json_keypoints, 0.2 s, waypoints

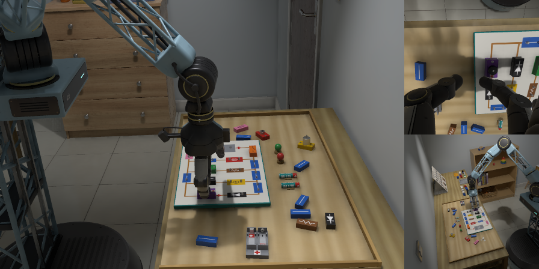R 572 -386 96, 0 5 -100, 13 99 5, 29, tips 0 -28 175, 30 123 158, 0 24 177, -30 123 158. Base. Camera 578 -1379 708, -1 90 -43, 100 -2 -6
{"arm": {"points": [571.7, -392.5, 215.9, 568.9, -410.5, 94.8, 575.3, -362.2, 97.3], "thumb": [0.0, -28.2, 175.1], "index": [30.3, 123.3, 158.2], "middle": [0.0, 23.9, 177.2], "ring": [-30.3, 123.0, 157.9]}, "base": [0.0, 0.0, 0.000]}

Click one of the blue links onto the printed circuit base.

{"arm": {"points": [571.9, -447.4, 214.6, 566.5, -470.3, 94.0, 577.1, -418.4, 95.4], "thumb": [0.0, -29.0, 175.6], "index": [30.3, 124.7, 157.8], "middle": [0.0, 27.3, 177.8], "ring": [-30.3, 125.2, 157.3]}, "base": [0.8, 0.0, 0.000]}
